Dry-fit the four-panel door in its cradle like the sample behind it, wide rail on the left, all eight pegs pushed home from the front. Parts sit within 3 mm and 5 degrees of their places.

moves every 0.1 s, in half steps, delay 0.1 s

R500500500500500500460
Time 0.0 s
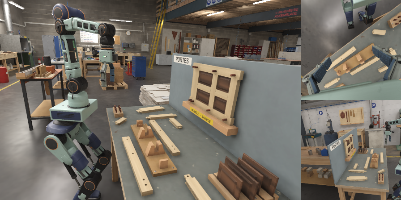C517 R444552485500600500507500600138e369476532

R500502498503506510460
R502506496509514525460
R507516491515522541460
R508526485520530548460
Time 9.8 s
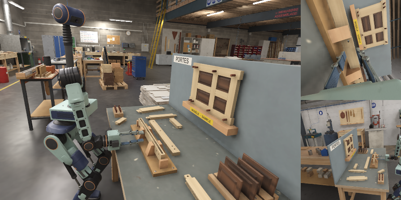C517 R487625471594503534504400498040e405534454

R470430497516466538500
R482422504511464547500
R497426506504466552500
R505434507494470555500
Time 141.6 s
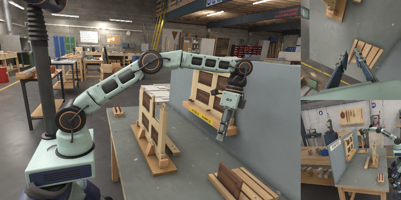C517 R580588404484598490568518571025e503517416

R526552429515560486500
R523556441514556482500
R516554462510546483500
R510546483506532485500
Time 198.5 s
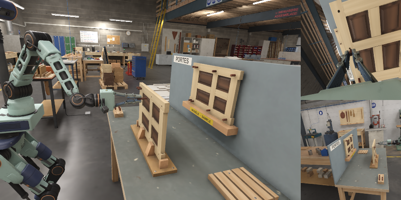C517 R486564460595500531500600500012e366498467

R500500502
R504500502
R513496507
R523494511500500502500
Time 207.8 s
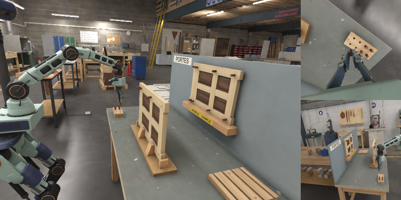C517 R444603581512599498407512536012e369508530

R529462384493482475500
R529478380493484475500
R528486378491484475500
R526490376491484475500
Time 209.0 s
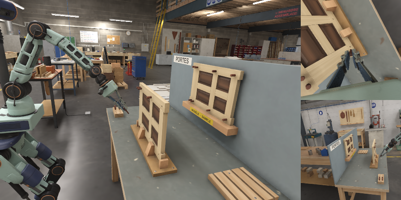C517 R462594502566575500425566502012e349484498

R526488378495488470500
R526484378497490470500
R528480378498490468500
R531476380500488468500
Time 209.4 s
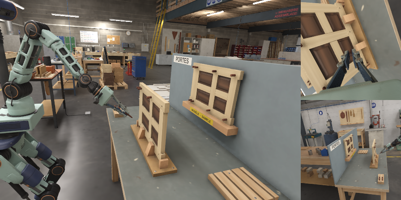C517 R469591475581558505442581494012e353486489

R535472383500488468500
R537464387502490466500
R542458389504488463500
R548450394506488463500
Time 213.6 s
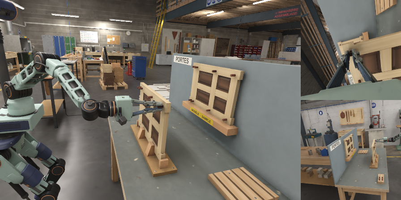C517 R509563429595501532499600500012e380522454

R500500500
hold
R500500500500500500510
hold
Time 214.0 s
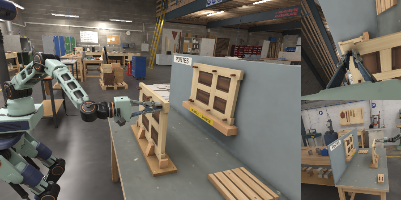C517 R509563429595500531500600500012e380522454

hold
hold
R496500498
R475500493
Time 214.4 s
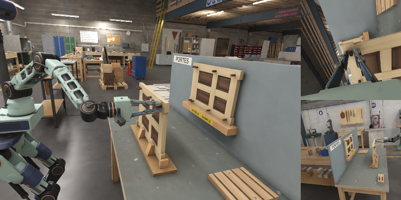C517 R509563429595500531500600500022e380522454

R452500485
R428504486
R415512496500498502500
R415528528499498506500e462448506
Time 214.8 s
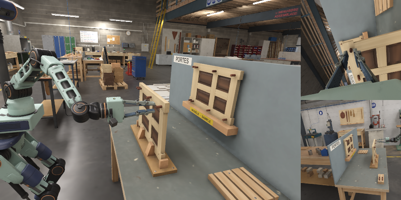C517 R497564426595500531500600500022e374514453

R425546565497498508500
R450558594498500514500
R472564606497500523500
R485564612497500527500
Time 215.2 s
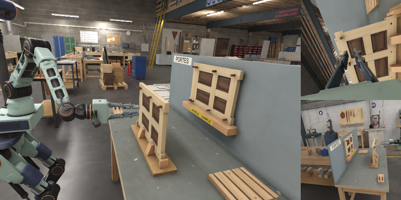C517 R483574441595508530492600499022e369503461

R489562612497500528500
R491560612499502528500
R491558614499502528500
R491554616499502530500
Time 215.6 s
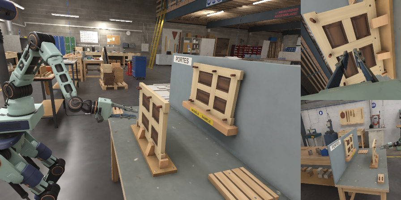C517 R480587465592528528472596497022e367497474

R489552614499504530500
R485548616501506530500
R483544617501506530500
R479542617502506532500
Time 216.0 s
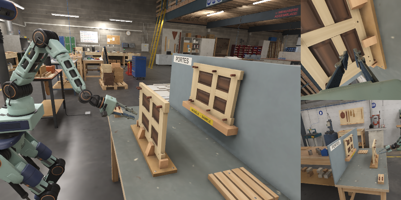C517 R476598490584548525451587498022e365494487

R477538617504508532500
R473534618504510532500
R469530620504512532500
R463524619504512532500
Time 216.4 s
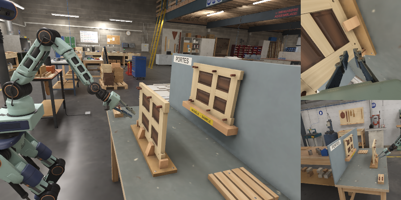C517 R470606515572566521432573504022e363492499

R461520617502512532500
R457516616501514530500
R453512618503514530500
R451508616504516532500
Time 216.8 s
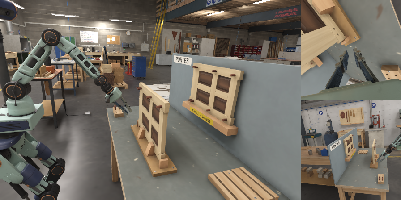C517 R461610541557581515418556512022e360493511

R450506612502516532500
R445504615500516532500
R442498613500516532500
R440496611500518532500
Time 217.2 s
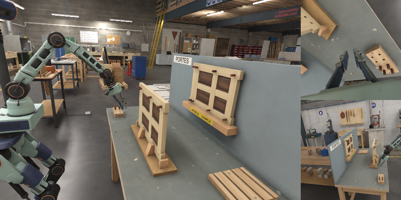C517 R449611566538592509409535523022e362497522

R440498608500520532500
R438502606498520532500
R441506599496520535500
R454518574495518531500
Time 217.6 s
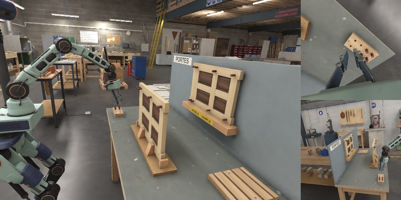C517 R435611589515599503408513537022e366508534

R473526543497514525500
R486518520500508514500
hold
R500500498
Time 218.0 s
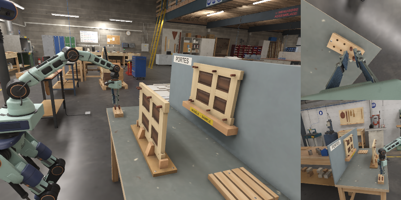C517 R430615598500600500411500545022e369516539

hold
hold
hold
R502524500
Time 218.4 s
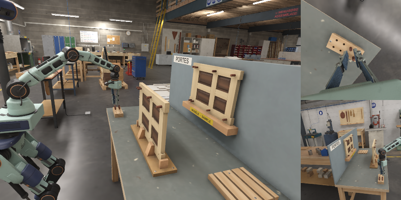C517 R430615598500600500411500545022e369516539

R502548500500502502500
R502556500
R502546498
R500526500
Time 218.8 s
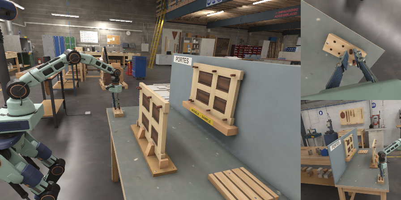C517 R430625597499600500411499545022e372520541

hold
R500500500
R500500500500500500478
R500500500
hold
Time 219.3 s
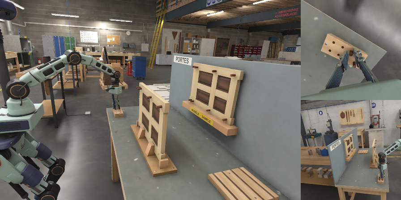C517 R430626597499600500411499545020e372521541

hold
hold
hold
R500496500
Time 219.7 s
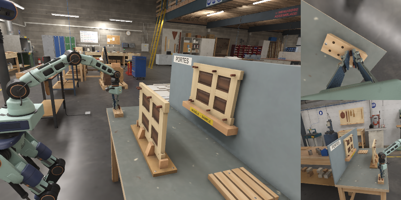C517 R430626597499600500411499545012e372521541

R500478500
R500460498
R500452498
R500456500
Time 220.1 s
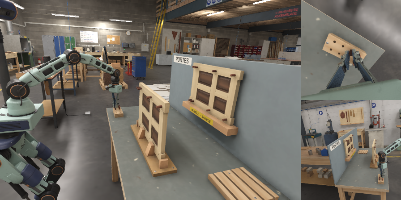C517 R430621597500600500411500545012e371518540

R498474500
hold
hold
hold
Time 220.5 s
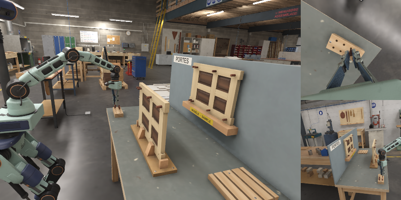C517 R430616597499600500411499545012e370517539

R495490472505496493500
R489482439510492485500
R487480407513488476500
R491490388511484473500
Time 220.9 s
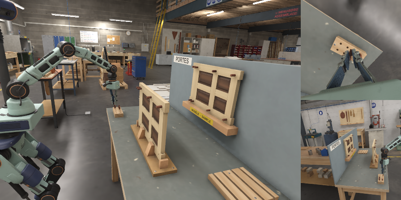C517 R429613586510599507409506541012e363502528

R497496382509482471500
R504496379507482469500
R513498382505482469500
R521500381502480468500
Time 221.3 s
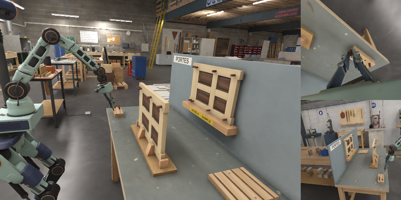C517 R430612560531593517408526529012e353488511

R531502384500480464500
R539504385497480458500
R550508390497482454500
R559512397494482450500e530516484
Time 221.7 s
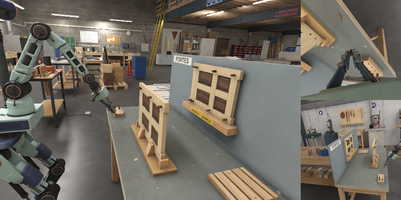C517 R439612535555580524417553515012e351485500

R568518410492484445500
R577522419491486439500
R579526437491488437500
R579532455493492436500
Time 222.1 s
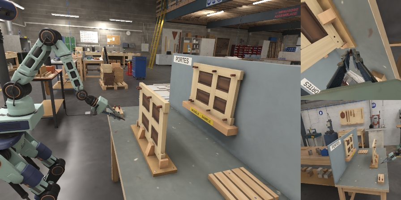C517 R454617518581552529445584503012e369497501

R573534473495496434500e627642504
R563536487495496436500
R542530495497498442500
R522522501499500454500
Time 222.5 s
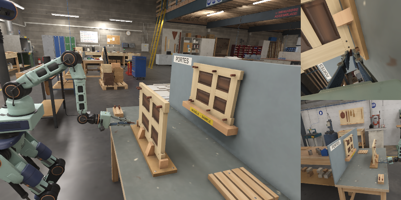C517 R467624514594512531488599499012e392528501

R508510503501500472500
R502502502501500490500
hold
R500500502
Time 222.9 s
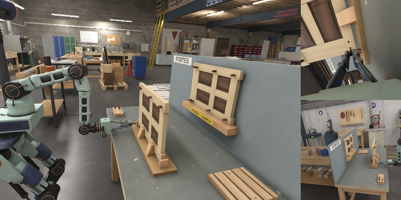C517 R468625514595500531500600500012e396537502

hold
hold
R513498505
R525496507
R527498509
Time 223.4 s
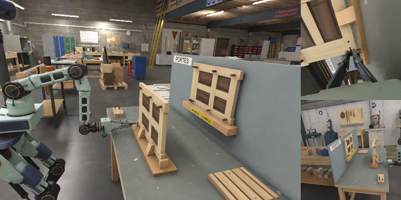C517 R470625515595500531500600500012e396537502

R521500506
R517500506
R517500506
hold
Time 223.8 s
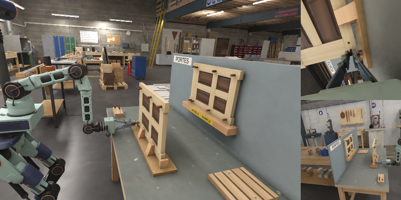C517 R474625516595500531500600500012e396538503

hold
hold
R500500500
R502500500
R510500503
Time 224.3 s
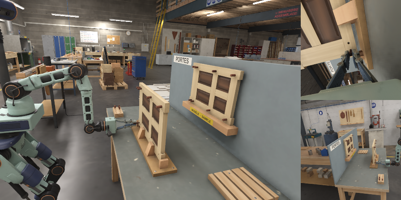C517 R475625516595500531500600500012e396538503

R519500506
R523500507
R521500508
R513500505
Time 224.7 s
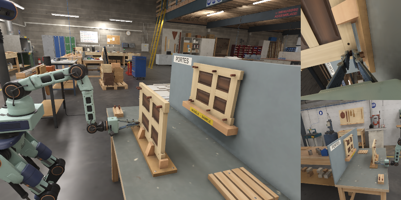C517 R480625518595500531500600500012e396538504

hold
hold
hold
R504500502500500500510
hold
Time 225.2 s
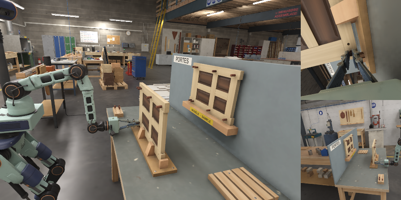C517 R480625518595500531500600500012e396538504

hold
hold
R487500495
R467500490
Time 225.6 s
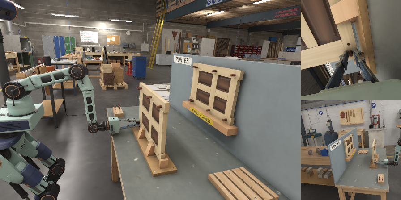C517 R480625518595500531500600500022e396538504

R446498488499498506500
R435494491500496514500
R441478515501494528500
R456460553503490546500e428364506
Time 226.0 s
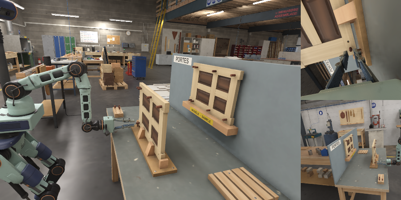C517 R468624516594508532492600499022e392528504

R471446584504490554500
R483446599506494554500
R492452608508498551500
R496454609508502549500
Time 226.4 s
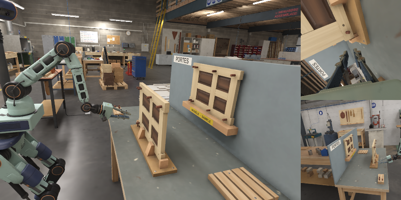C517 R463613534583540538456590502022e371500506

R492458610508506549500
R488466610507510547500
R485472612505514548500
R478478611503518548500
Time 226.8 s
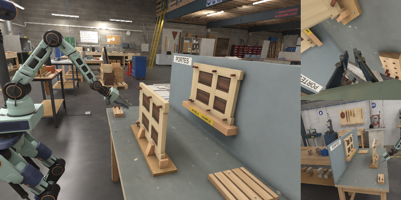C517 R461605559566566537427568510022e361493509

R468484610502522550500
R460492609498526553500
R451502602492528553500
R444514595488530552500
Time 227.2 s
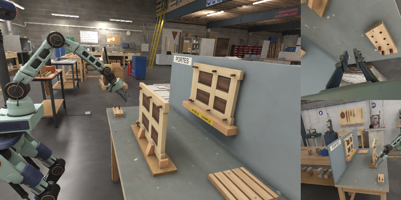C517 R454601583542587526410536524022e362498523

R442528577484528550500
R445544561480526551500
R456554541479522543500
R472554521483514530500
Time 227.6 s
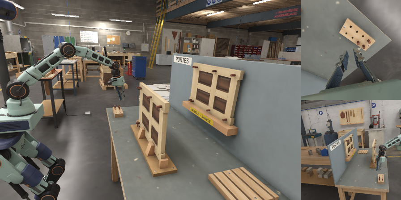C517 R441609599510599507409507541022e371518540

R487538506492508517500
R496518500
hold
R502498500500500500500
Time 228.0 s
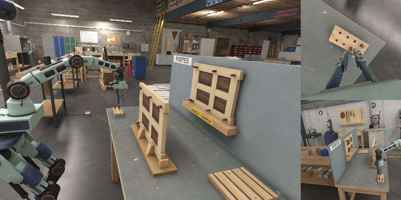C517 R438616600500600500411500545022e374526543

hold
hold
hold
R498524498
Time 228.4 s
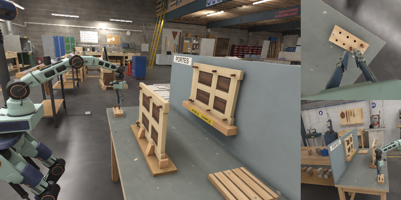C517 R438616600499600500411500545022e374527543

R498546498500498498500
R500552498
R500544500
R500528500
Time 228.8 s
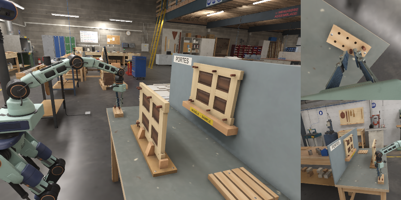C517 R438624600500600500411500545022e375529544

hold
hold
R500498500500500500478
hold
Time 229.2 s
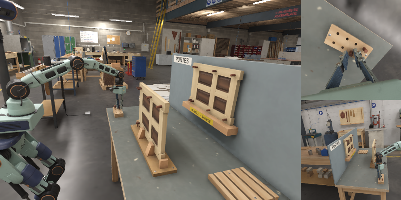C517 R438627600500600500411500545022e375530544

hold
hold
R500496500
R500478500
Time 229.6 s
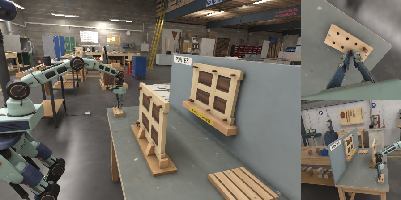C517 R438626600500600500411500545012e375530544

R498460500
R498452500
R498456500
R500474500
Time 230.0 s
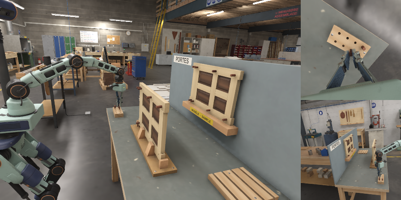C517 R438618600500600500411500545012e373526543

R500492500
hold
hold
R509476477503496492500
